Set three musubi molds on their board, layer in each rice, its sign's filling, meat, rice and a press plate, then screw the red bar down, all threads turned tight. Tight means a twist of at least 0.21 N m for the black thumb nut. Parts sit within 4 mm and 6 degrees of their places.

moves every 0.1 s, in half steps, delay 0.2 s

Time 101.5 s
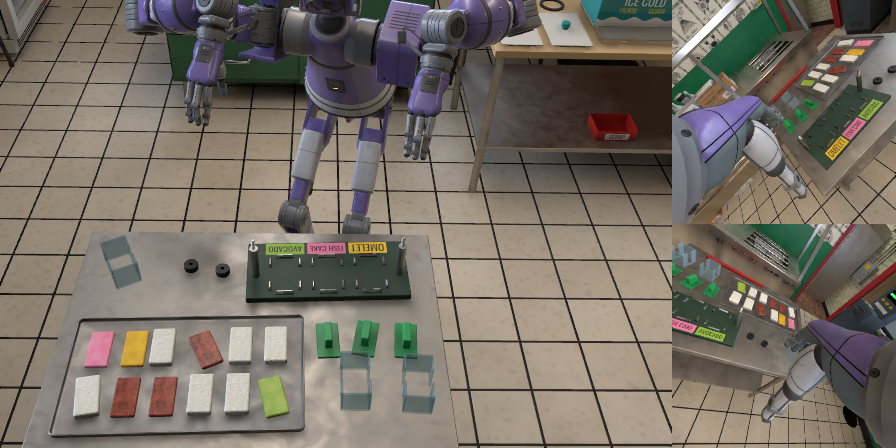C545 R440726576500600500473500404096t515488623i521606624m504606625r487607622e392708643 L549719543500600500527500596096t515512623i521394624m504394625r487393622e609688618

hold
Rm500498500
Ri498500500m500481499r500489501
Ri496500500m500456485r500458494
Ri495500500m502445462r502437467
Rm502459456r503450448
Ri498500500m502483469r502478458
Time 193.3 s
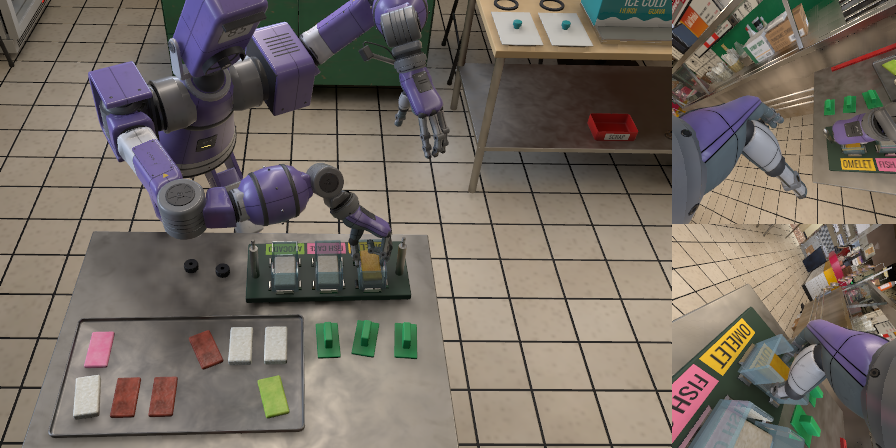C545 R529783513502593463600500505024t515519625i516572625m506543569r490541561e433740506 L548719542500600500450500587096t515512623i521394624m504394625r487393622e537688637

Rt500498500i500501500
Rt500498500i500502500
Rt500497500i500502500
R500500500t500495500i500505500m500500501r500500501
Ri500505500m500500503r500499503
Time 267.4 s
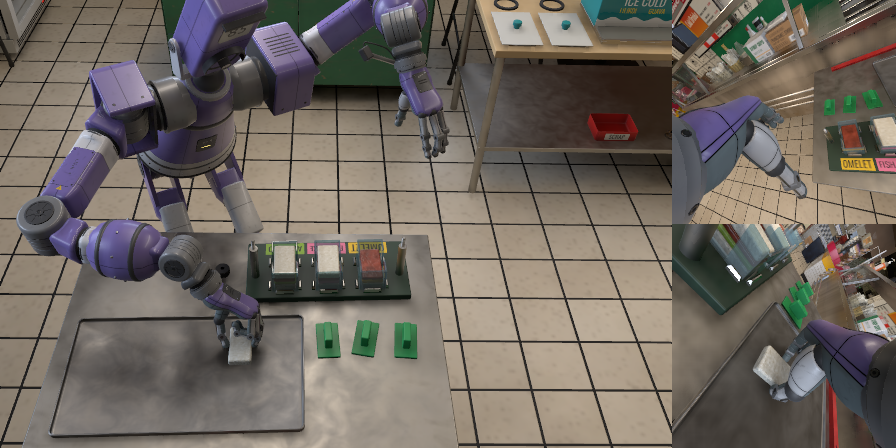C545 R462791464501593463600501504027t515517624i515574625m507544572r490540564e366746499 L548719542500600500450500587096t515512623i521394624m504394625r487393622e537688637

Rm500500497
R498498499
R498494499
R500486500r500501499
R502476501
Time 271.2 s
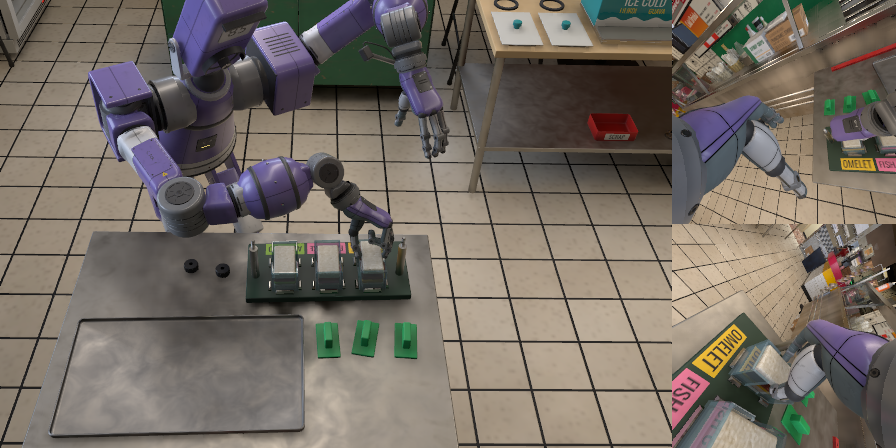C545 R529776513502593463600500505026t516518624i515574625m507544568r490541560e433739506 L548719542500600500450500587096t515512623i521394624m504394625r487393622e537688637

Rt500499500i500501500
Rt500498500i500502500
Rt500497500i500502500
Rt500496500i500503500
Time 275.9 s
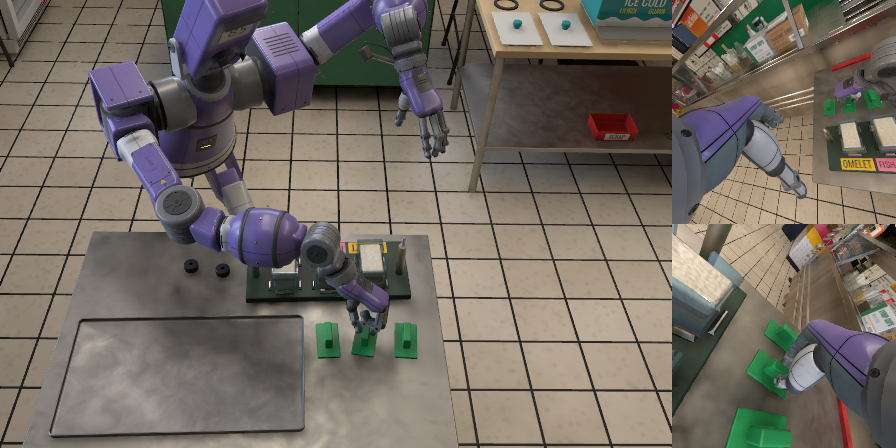C545 R525789472495597474599500483004t515533623i516560625m507544572r490540564e432744506 L548719542500600500450500587096t515512623i521394624m504394625r487393622e537688637

R500490500m500500497
R500480500t501510497m500500497r500500497
R498458504
R496428509500498500500m500500497r500501497
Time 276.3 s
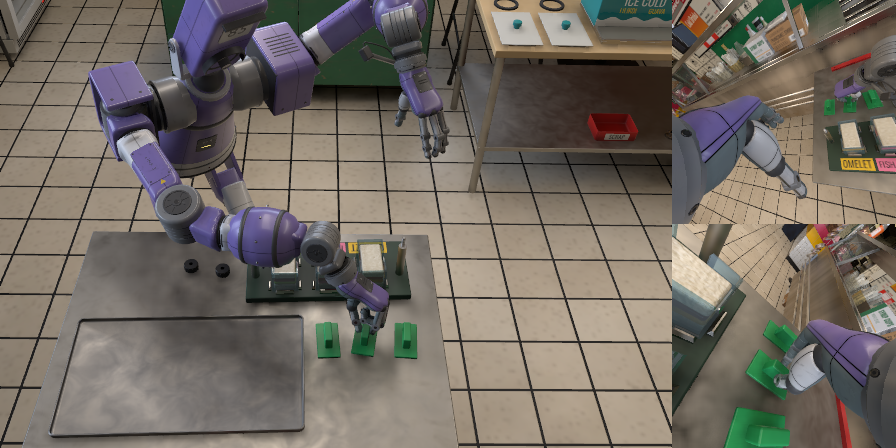C545 R525788472495597474599500483004t515533624i516560625m507544569r490540561e432743506 L548719542500600500450500587096t515512623i521394624m504394625r487393622e537688637

R487412527500496500500
R475412552500492500500m500500497r500501498e462462477
R463430575502488501500e451470474
R452452593502484501500m500501498r500501499e446482474
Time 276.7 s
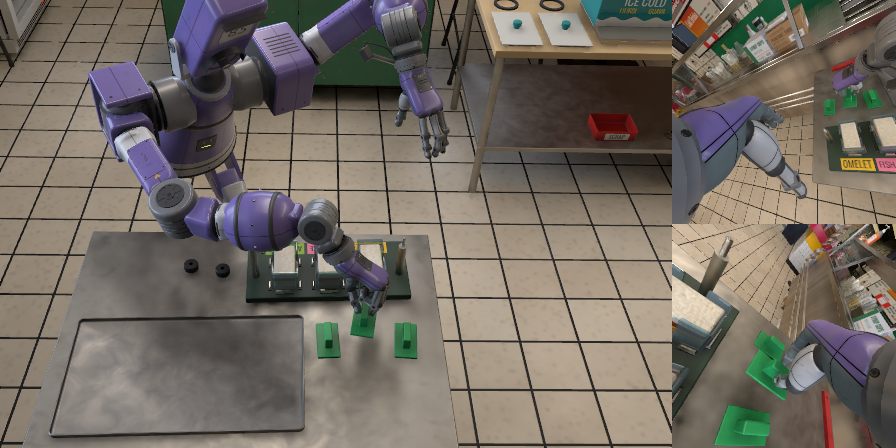C545 R524774475496596474599500485003t515534624i516560625m507544566r490541557e430738504 L548719542500600500450500587096t515512623i521394624m504394625r487393622e537688637

R448472602502484501500e449492477
R446480605502484501500
R448484606502484501500
R453490597502486501500
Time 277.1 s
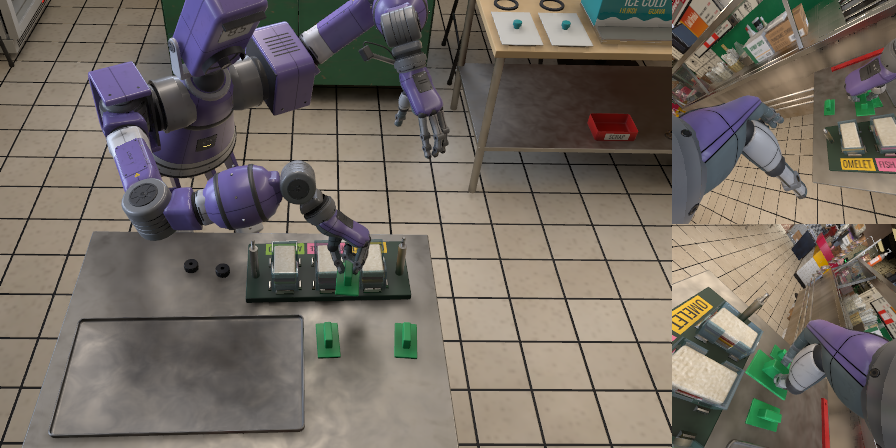C545 R514764494499596474600500495004t515534624i516560625m507545563r490542556e420734499 L548719542500600500450500587096t515512623i521394624m504394625r487393622e537688637

R464504574502488501500
R480520541
R493524514
R498514504
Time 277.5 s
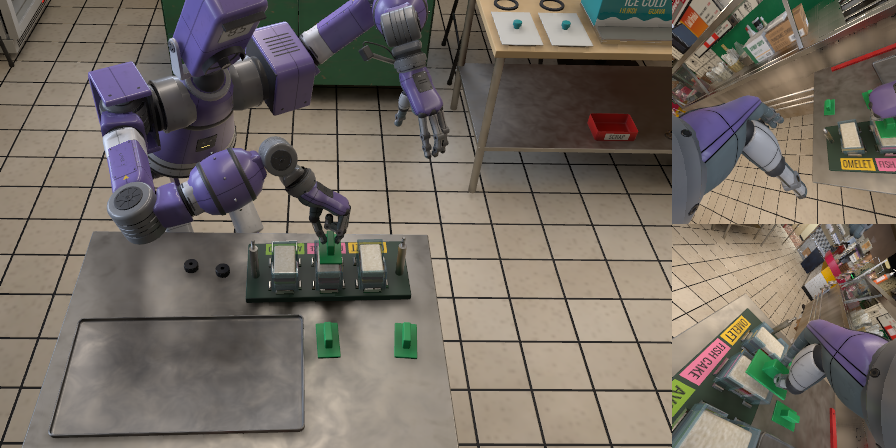C545 R506763511502596474600499505004t515534624i516560625m507545563r490542556e413734497 L548719542500600500450500587096t515512623i521394624m504394625r487393622e537688637

hold
hold
hold
hold
R500512500
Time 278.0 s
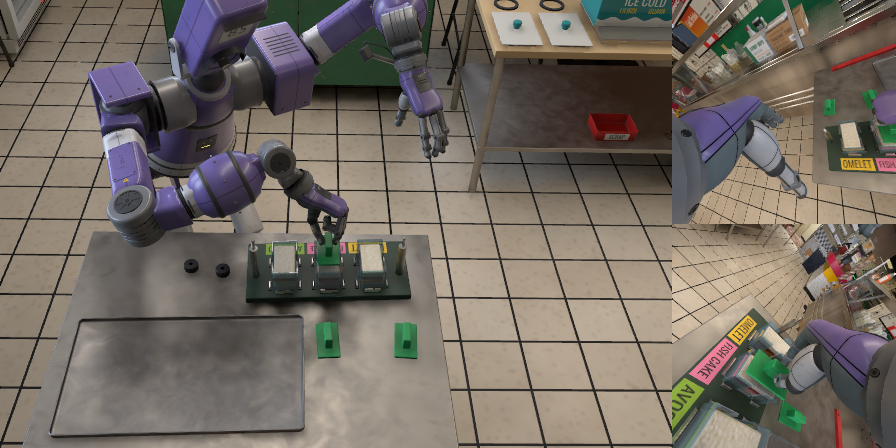C545 R505765512501597474600500505004t515534624i516560625m507545563r490542556e413736497 L548719542500600500450500587096t515512623i521394624m504394625r487393622e537688637

R500522500499498497500
R500530500
R500526500499500497500t501507498i501493498r500501499
R500516500t500502499i500498499r500501500
Rt500499500i500501500r500499500
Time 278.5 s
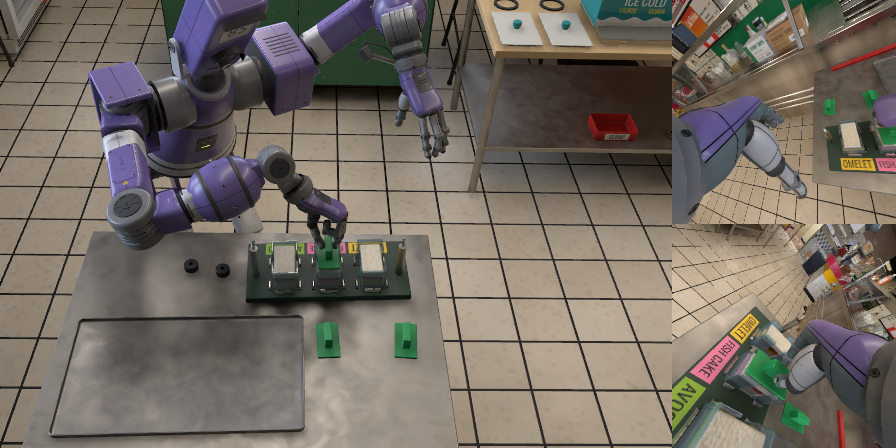C545 R505769512503597474600499506004t515534624i516560625m507545563r490542556e412739497 L548719542500600500450500587096t515512623i521394624m504394625r487393622e537688637

Rt500499500i500501500r500499501
Rt500498500i500502500
Rt500498500i500502500
Rt500498500
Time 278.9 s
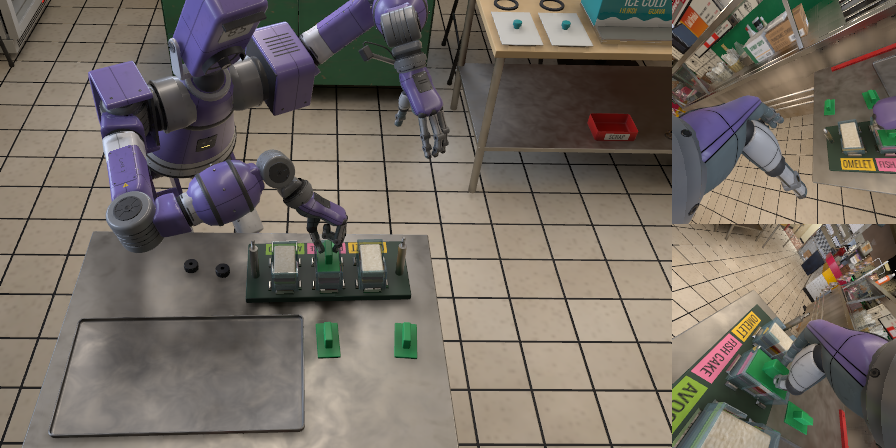C545 R505771512503596474600498505006t515532624i516562625m507545563r490542556e411740497 L548719542500600500450500587096t515512623i521394624m504394625r487393622e537688637

Ri500502500m500498503r500499503
Rt500498500i499502500m500499503r500499505
Rm499499507r500498506
Rt500498501m499500506r500499506
hold
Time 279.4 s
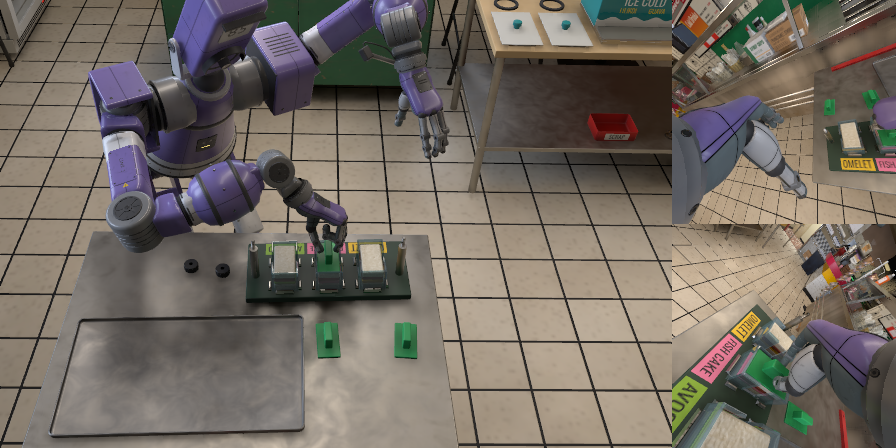C545 R505771512503596474600498505009t515530624i515564625m507544566r490541559e411740497 L548719542500600500450500587096t515512623i521394624m504394625r487393622e537688637

Rm500501503
Rm500500502r500500501
Rm500500502
R500498500m500500502e496492498
R499488497
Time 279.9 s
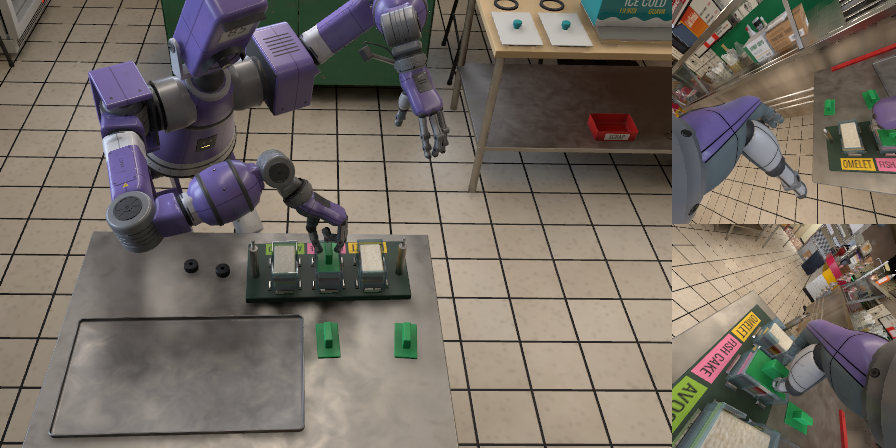C545 R505771512503596474600498505012t515528625i515566625m506543572r490540565e411740497 L548719542500600500450500587096t515512623i521394624m504394625r487393622e537688637

R501478489
R501484461
R502496428499498502500
R501510402
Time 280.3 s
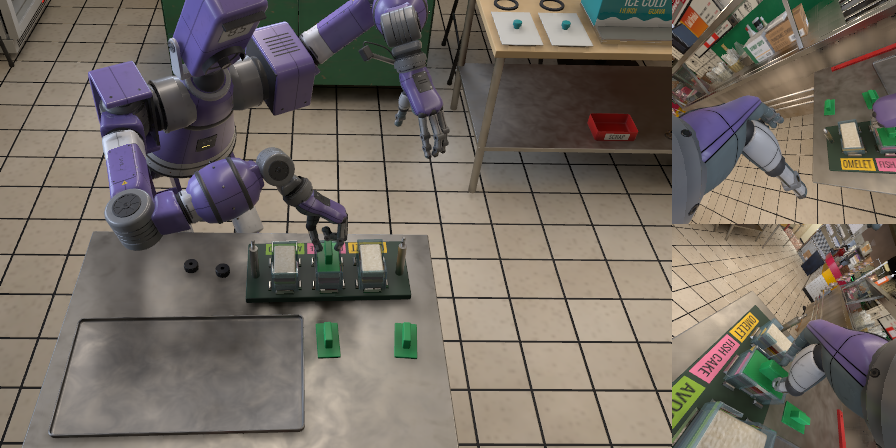C545 R505769511503596474600498505012t515528625i515566625m506543574r490540566e411738496 L548719542500600500450500587096t515512623i521394624m504394625r487393622e537688637

R502518392502498501500
R501524389
R501526389499498502500
R502530401e510506503
